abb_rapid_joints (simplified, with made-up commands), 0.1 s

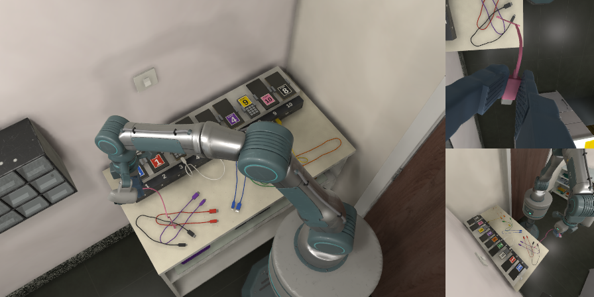R joints -42 25 82 10 77 -32, 422 406 1298, -17 7 -98, -93 32 18, 14. Torso joints 346. Base. Camera -120 429 2403, 42 -24 -88, -55 -84 -3
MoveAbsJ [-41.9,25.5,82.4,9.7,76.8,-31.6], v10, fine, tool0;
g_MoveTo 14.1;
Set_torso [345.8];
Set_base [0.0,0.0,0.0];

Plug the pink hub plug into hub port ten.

MoveAbsJ [-42.9,24.8,77.6,8.5,83.1,-37.0], v300, fine, tool0;
g_MoveTo 8.4;
Set_base [-0.1,0.0,0.0];
